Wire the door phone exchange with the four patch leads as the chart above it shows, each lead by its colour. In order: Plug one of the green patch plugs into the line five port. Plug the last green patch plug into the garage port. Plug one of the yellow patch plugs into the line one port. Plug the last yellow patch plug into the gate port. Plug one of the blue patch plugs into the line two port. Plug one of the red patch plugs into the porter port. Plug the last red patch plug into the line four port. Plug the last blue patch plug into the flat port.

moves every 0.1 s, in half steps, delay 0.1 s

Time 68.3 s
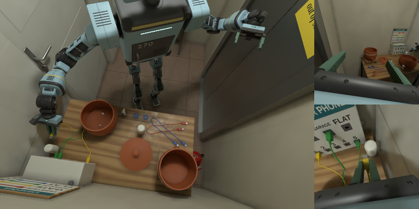C567 R370734299487577438402500520015e381706410 L635654399459506409411519541110e626706493

R578452498500496500500
R588476478502496501500
R592492461500496500500
R590506451501496498500
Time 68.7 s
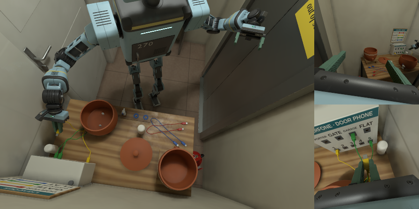C567 R388725298489578438402499517015e381704403 L635654399459506409411519541110e626706493

R574518441501496498500
R557528430
R532536424498498499500
R507538426
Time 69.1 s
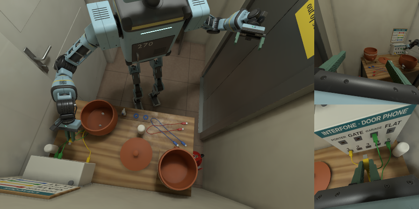C567 R403730282490578438401500515015e386704389 L635654399459506409411519541110e626706493

R496530438
R494518455
R497510475
hold
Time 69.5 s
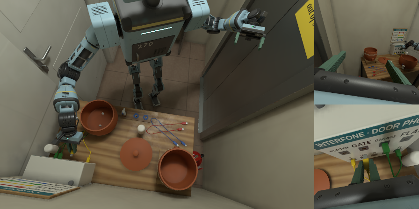C567 R402734272490578438401500515015e391705381 L635653399459506409411520541110e626706493

hold
hold
R498500489
R497500480
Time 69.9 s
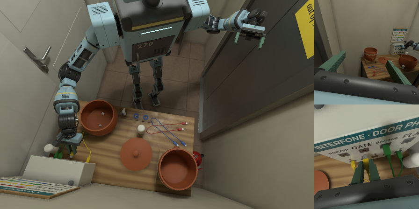C567 R402735270491577437401500515015e392705380 L635653399459506409411520541110e626706493

R497500480
R498500482
R496498481
R497500480
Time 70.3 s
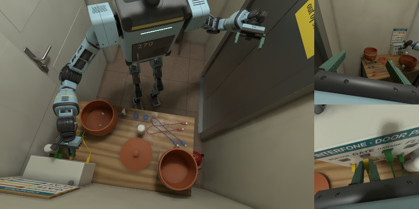C567 R401735267491578438401500515015e394704377 L635653400459506409411520541110e626706493

R495500474
R495500470
R495500468
R495500474
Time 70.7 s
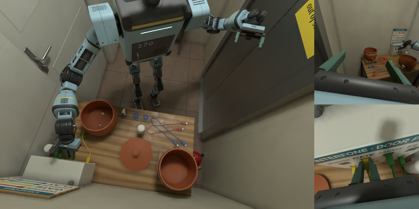C567 R401735265491579439401500515015e396703374 L635653400459506409411520541110e626706493

R497500486
R499500497e498510512
R499500502
R500500504
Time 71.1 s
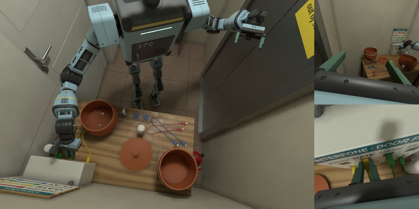C567 R401735265490578438401500515015e395704375 L635654399459506409411519541110e626706493

hold
hold
R500500500
R500500496500500500511
hold
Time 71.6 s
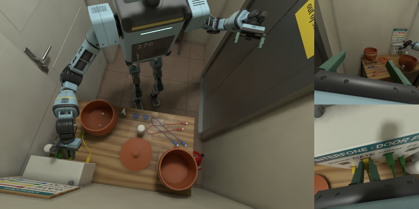C567 R401735265490577437401500515015e395704375 L635653399459506409411520541110e626706493

hold
hold
R501496503
R505476515
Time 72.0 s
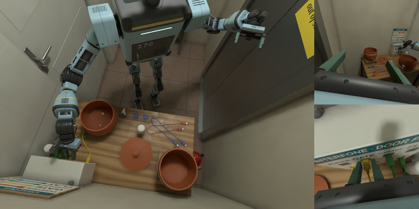C567 R401735265490577437401500515026e395704375 L635654399459506409411520541110e626706493

R509456531500498500508
R529452552500492500500
R551460567500488500500
R568472569500484500500
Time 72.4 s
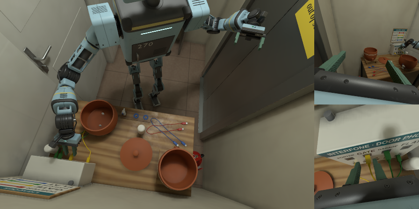C567 R408725276494577437401500510034e389703382 L635653399459506409411520541110e626706493

R578480565500482500500
R589490552500480500500e502516516
R598498536500480500500
R605506522499480497500
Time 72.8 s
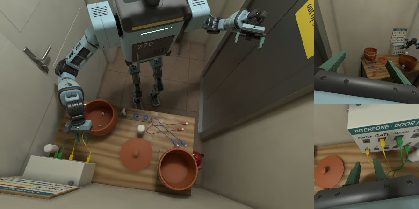C567 R424723286501577436400500498034e389705386 L635654399459506409411519541110e626706493

R605506511499482497500
R606510509500482500500
R606508509500482500500
R606510509498482499500
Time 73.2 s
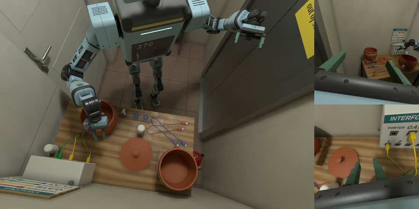C567 R450724289511577437402500482034e397710380 L635653399459506409411520541110e626706493

R606510509498482499500
R605510511499482497500
R603508510499482497500
R603508510500480500500e565522476
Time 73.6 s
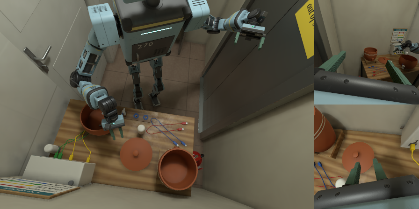C567 R470726291519576438404500471034e409715374 L635654399459506409411520541110e626706493

R606508509500480500500e567520477
R606510509498482499500
R603510510498482499500
R603512510501482498500
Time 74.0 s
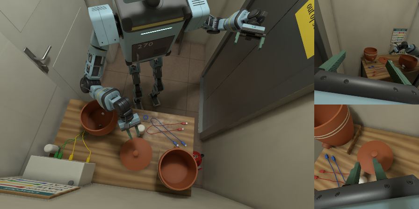C567 R494729293528575441410500457034e424718369 L635654399459506409411519541110e626706493

R604514508499482497500
R601526505498482499500
R595540503498482499500
R589552498498482499500
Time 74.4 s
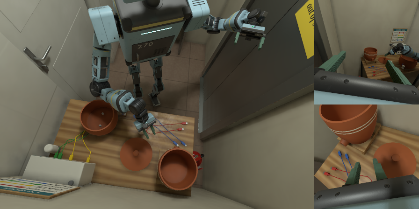C567 R516733295536575445416500445034e438720366 L635654399459506409411519541110e626706493

R584560494501482498500
R580566493501482498500
R578568494498482499500
R575566495498482499500
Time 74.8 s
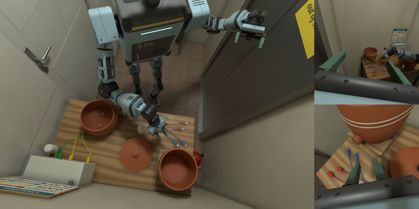C567 R535747294544575450425500434034e450720365 L635654399459506409411519541110e626706493

R571562493499484497500
R556548494499488497500
R537536497500490500500
R520518499
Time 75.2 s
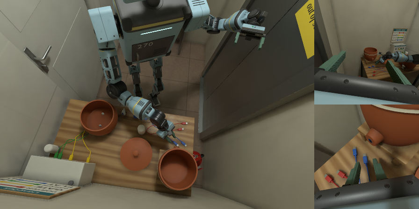C567 R549759293550574455433500426034e461718364 L635654399459506409411519541110e626706493

hold
hold
R498500499
hold
hold
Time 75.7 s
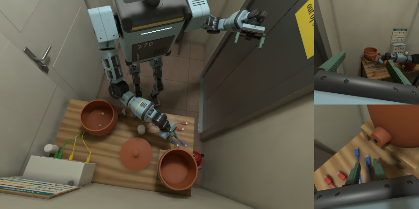C567 R550760292550574456434500425034e462717364 L635654399459506409411520541110e626706493

R507512492501506498494
R514524486501514498500
R519532484500516500500
R518536486500514500500e536484497
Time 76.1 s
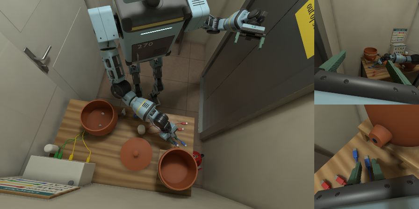C567 R554766290546574451427501431028e468717365 L635654399459506409411519541110e626706493

R510536491500508500500e521482489
R502530494e509486488
R500518500e504494495
Re501498498
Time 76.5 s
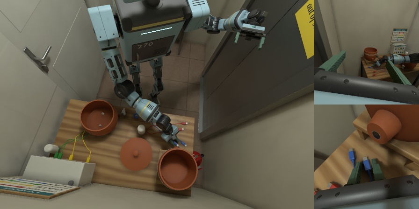C567 R554771288545574450426500433028e471714363 L635654399459506409411519541110e626706493

hold
hold
R500502500
R502506501
R502508501e501496496
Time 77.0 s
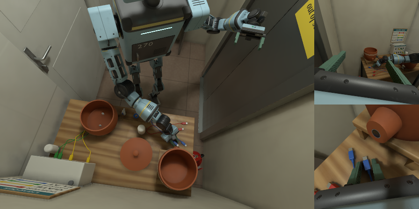C567 R554772289545574450426500433028e471713363 L635654399459506409411519541110e626706493

R502510501e498494493
R498510499e500494494
R497510501e503498499
R500514500e506498500
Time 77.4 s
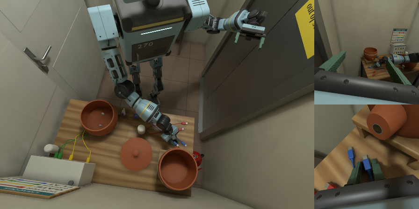C567 R554773289545574450426500433028e471712362 L635653399459506409411520541110e626706493

R500500500
hold
hold
hold
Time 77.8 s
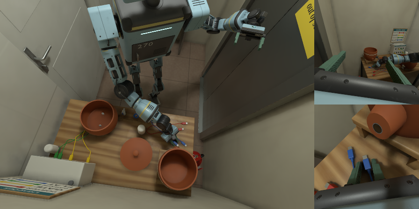C567 R554773289545574450426500433028e470713362 L635654399459506409411519541110e626706493

hold
hold
R501500498500500500472
hold
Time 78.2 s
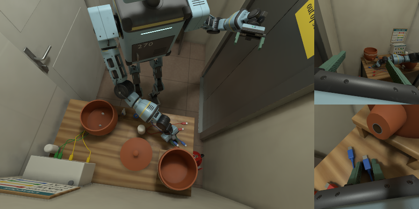C567 R554773289545574450426500433025e471712362 L635653399459506409411520541110e626706493

R500502500
R500502500 L500500500
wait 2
R497492501500502500500
R488466504500504500500
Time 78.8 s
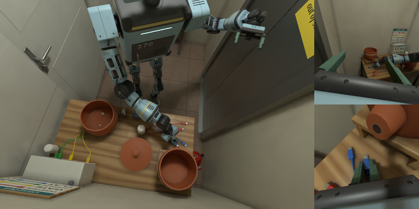C567 R554773289545574450426500433015e470713362 L635653399459506409411520541110e626706493

R476436506500506500500
R469416509502508501500
R457410507501514503500
R437420497501526503500e440484477
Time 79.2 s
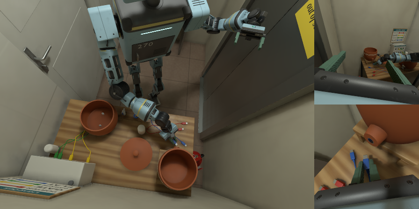C567 R547756290541574447421500439015e459714360 L635653399459506409411520541110e626706493

R414442488502538501500e431470467
R399466478500546500500e431464467
R390486474500552500500e437462469
R386494473502552501500e443460471
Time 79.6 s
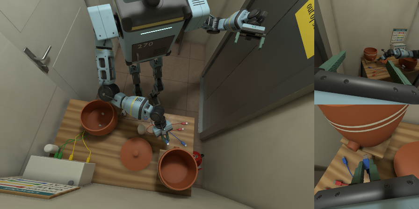C567 R529747287524574438407500464015e444707353 L635653399459506409411520541110e626706493

R387494475502550501500e447456475
R387494477502548501500e449452476
R387494482502542501500e444454483
R389498487502524501500e430468498
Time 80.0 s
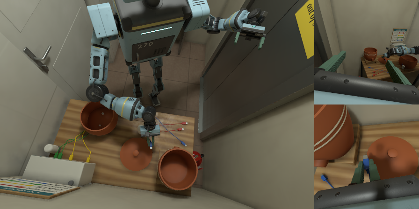C567 R504745282500574433400500500015e432697348 L635653399459506409411520541110e626706493

R390496490499510502500e418478513
R391500494499504502500e415482520
R393500495500504500500e417480526
R393500495e420476529
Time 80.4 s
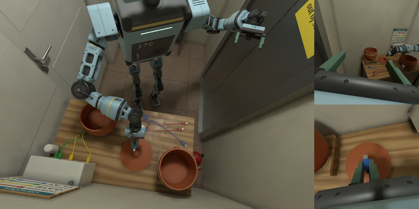C567 R477745280494574433400500510015e413692352 L635654399459506409411519541110e626706493

R394500495500502500500
R394502497500504500500
R393498495500504500500
R392500497502504501500
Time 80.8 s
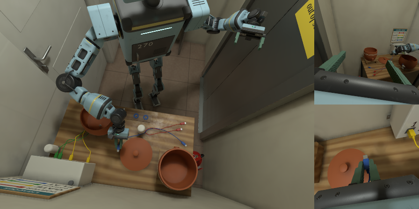C567 R453745279492574434401500512015e397686360 L635653399459506409411520541110e626706493

R392502497
R393502495500504500500
R393506493
R396518492500502500500
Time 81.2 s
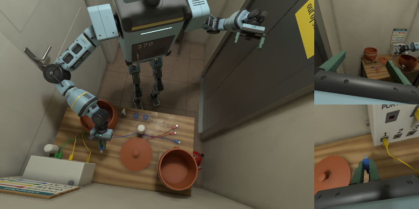C567 R432745278490575434401500514015e386679368 L635653399459506409411520541110e626706493

R404530488
R417540481
R434540476
R452534475
